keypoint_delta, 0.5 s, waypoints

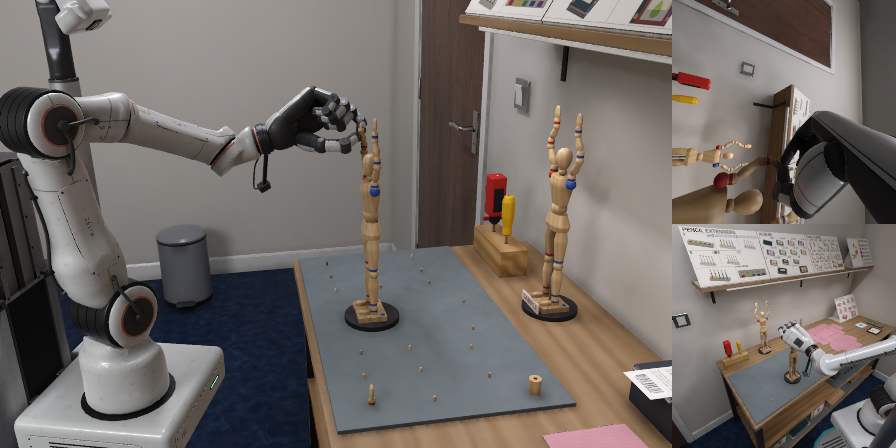R 49 285 1279, 91 9 -41, 39 -53 75, 0, tips 24 53 155, 26 78 157, 9 62 95, -14 59 85, -30 57 77. Camera 697, -1 35 94, 100 3 0

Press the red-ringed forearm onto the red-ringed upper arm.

R501502501498499498498499498t500498500i500501500m500500499r500500499l500500499
